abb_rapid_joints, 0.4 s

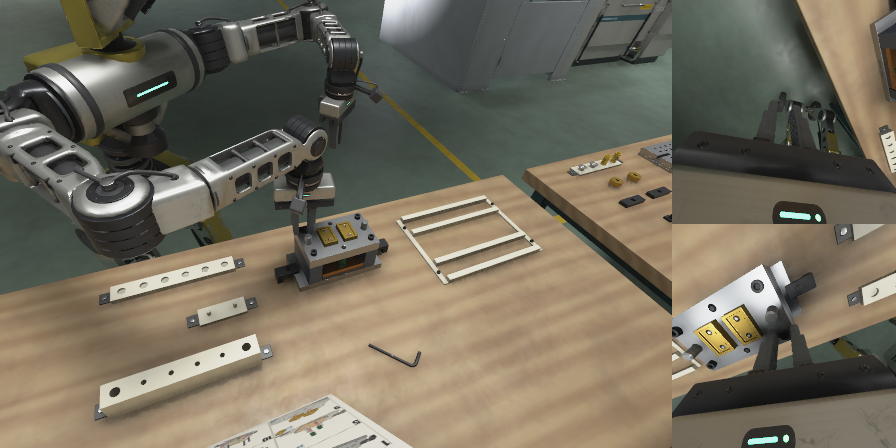R joints 90 12 -90 87 -90 90 -53, 441 6 108, 0 0 -100, -80 -61 0, 19. L joints 103 65 -96 118 98 -93 -124, 380 270 157, 0 0 -100, 6 -100 0, 19. Torso joints 413. Base. Camera 696 -438 627, -27 66 -70, 89 45 8
T_ROB_R: MoveAbsJ [89.6,12.2,-89.5,86.8,-90.4,90.5,-52.7], vmax, fine, tool0;
T_ROB_R: g_MoveTo 18.6;
T_ROB_L: MoveAbsJ [103.5,65.4,-95.9,117.9,97.7,-93.1,-124.2], vmax, fine, tool0;
T_ROB_L: g_MoveTo 18.7;
Set_torso [412.8];
Set_base [0.0,0.0,0.0];

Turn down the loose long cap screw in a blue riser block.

T_ROB_R: MoveAbsJ [89.6,12.3,-89.5,86.9,-90.5,90.4,-109.1], vmax, fine, tool0;
